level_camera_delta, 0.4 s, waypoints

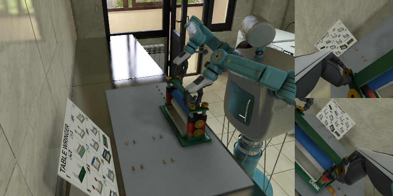R 165 498 1096, 0 100 0, -93 0 -36, 15, tips 15 26 124, 15 68 125, 6 43 73. L 182 497 791, 0 100 0, 93 0 36, 14, tips 14 -26 124, 15 -67 125, 7 -43 74. Base. Camera 713, -1 50 87, 100 2 0

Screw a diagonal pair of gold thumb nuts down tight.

R499501499499578500485t502518496i503482495m500500496 L500501500501578499486t502482495i502515496m500500496
